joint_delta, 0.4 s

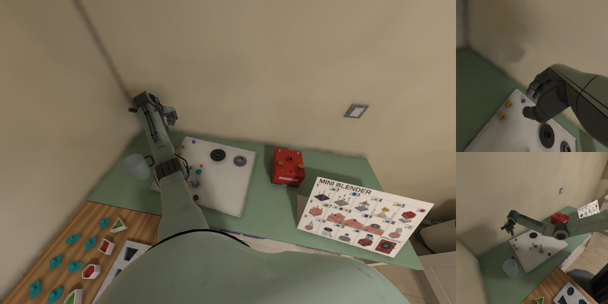R joints 1 57 57 -22 -84 34, 877 -68 263, 0 -1 -100, 79 -62 0, 31, tips 20 31 149, 31 81 150, 8 81 150, -13 49 79. Torso joints 712. Base. Head -29 49. Camera 98 -37 839, 57 -31 -76, -48 -88 0

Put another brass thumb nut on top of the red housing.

R500504504500493497501t500500500i500500500m500500500r500499500 T457 B500500500
